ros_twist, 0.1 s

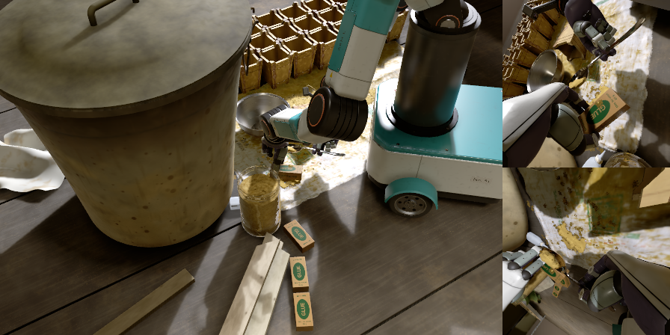R 276 86 110, -1 100 9, 9 9 -99, 0, tips 15 41 121, 24 53 121, 6 55 122, -8 29 64, -17 31 56. L 385 164 92, 9 33 -94, -7 94 32, 36, tips 15 -19 122, 24 -71 123, 6 -71 122, -8 -28 65, -16 -31 57. Camera 181 1193 1204, 18 -66 -72, -98 -22 -4

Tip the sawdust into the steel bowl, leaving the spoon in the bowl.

right_twist: {linear: {x: 0.008, y: -0.018, z: 0.104}, angular: {x: -0.24, y: 0.06, z: -0.02}}
right_gripper: {position: 0.000}
right_thumb: {thumb_x: 0.000, thumb_y: 0.000, thumb_z: 0.000}
right_index: {index_x: 0.000, index_y: 0.000, index_z: 0.000}
right_middle: {middle_x: 0.000, middle_y: 0.000, middle_z: 0.000}
right_ring: {ring_x: 0.000, ring_y: 0.000, ring_z: 0.000}
right_little: {little_x: 0.000, little_y: 0.000, little_z: 0.000}
left_twist: {linear: {x: -0.198, y: 0.085, z: -0.043}, angular: {x: -0.20, y: -0.04, z: 0.31}}
left_gripper: {position: 0.022}
left_thumb: {thumb_x: 0.000, thumb_y: 0.000, thumb_z: 0.000}
left_index: {index_x: 0.000, index_y: 0.000, index_z: 0.000}
left_middle: {middle_x: 0.000, middle_y: 0.000, middle_z: 0.000}
left_ring: {ring_x: 0.000, ring_y: 0.000, ring_z: 0.000}
left_little: {little_x: 0.000, little_y: 0.000, little_z: 0.000}
